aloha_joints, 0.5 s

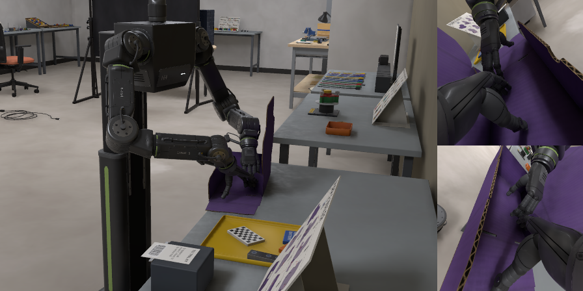R joints 22 35 -49 94 64 -54 -52, 438 -98 830, 11 0 -99, 14 99 1, 81, tips 13 -31 89, 19 110 89, 4 111 91, -11 111 88, -26 105 69. L joints 14 26 -47 104 35 -57 -11, 405 32 834, 0 0 -100, -54 84 0, 64, tips 13 1 105, 17 -79 105, 3 -74 104, -10 -78 102, -23 -78 90. Torso joints 831. Base. Camera 1200 -1564 1458, -48 84 -27, 87 50 2
[0.238, 0.459, -0.817, 1.808, 0.602, -0.987, -0.197, 0.80, 0.013, 0.001, 0.105, 0.017, -0.079, 0.105, 0.003, -0.074, 0.104, -0.010, -0.078, 0.102, -0.023, -0.078, 0.090, 0.391, 0.617, -0.852, 1.645, 1.124, -0.934, -0.914, 1.00, 0.013, -0.031, 0.089, 0.019, 0.110, 0.089, 0.004, 0.111, 0.091, -0.011, 0.111, 0.088, -0.026, 0.105, 0.069, 0.831, 0.000, 0.000, 0.000]

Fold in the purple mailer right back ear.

[0.237, 0.456, -0.824, 1.782, 0.607, -0.976, -0.210, 0.61, 0.013, -0.007, 0.105, 0.017, -0.076, 0.106, 0.003, -0.077, 0.106, -0.010, -0.079, 0.102, -0.023, -0.080, 0.090, 0.345, 0.674, -0.785, 1.687, 1.309, -0.882, -1.026, 1.00, 0.013, -0.031, 0.089, 0.018, 0.110, 0.090, 0.004, 0.110, 0.091, -0.011, 0.111, 0.087, -0.026, 0.106, 0.070, 0.831, 0.000, 0.000, 0.000]
